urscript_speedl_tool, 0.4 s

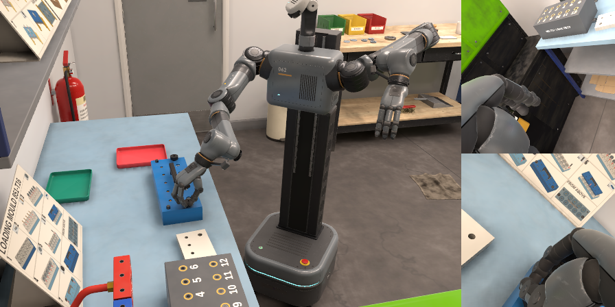R -132 851 1286, -1 100 -2, -91 -2 -42, 1, tips 32 47 116, 25 63 124, 6 67 124, -14 43 57. L 503 598 1349, 0 100 1, 40 -1 92, 96, tips 17 13 122, 29 -106 123, 6 -107 125, -18 -107 121. Base. Camera 928, 0 46 89, 100 -1 0

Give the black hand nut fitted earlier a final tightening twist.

speedl(in_tool([0.000, 0.000, 0.000, 0.00, 0.00, 0.00]), a=5) # right
rq_move(131) # right
set_thumb([-0.035, -0.074, 0.012]) # right
set_index([0.004, 0.041, 0.001]) # right
set_middle([0.000, 0.035, 0.002]) # right
set_ring([0.000, -0.001, 0.014]) # right
speedl(in_tool([0.000, 0.000, 0.000, 0.00, 0.00, 0.00]), a=5) # left
rq_move(0) # left
set_thumb([0.000, 0.000, 0.000]) # left
set_index([0.000, 0.000, 0.000]) # left
set_middle([0.000, 0.000, 0.000]) # left
set_ring([0.000, 0.000, 0.000]) # left
set_base([0.000, 0.000, -0.002])
